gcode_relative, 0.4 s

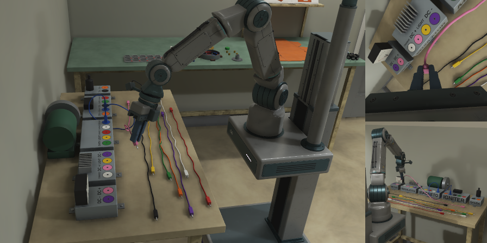R 604 184 959, 33 14 -93, -64 -69 -33, 11. Base. Camera 715 1209 1580, -22 -85 -48, -97 22 5

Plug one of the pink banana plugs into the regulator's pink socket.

G91 G1 X35.6 Y-2.6 Z11.1 A-11.1 B-8.4 C10.7 S0.0
